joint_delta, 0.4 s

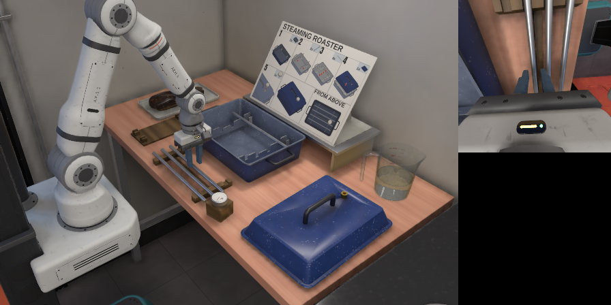R joints -3 19 133 0 28 -87, 430 19 906, -1 0 -100, -100 0 1, 24. Torso joints 504. Base. Camera -194 -1014 1781, 49 66 -57, 80 -60 -2

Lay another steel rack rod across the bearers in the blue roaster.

R498530506503463500500
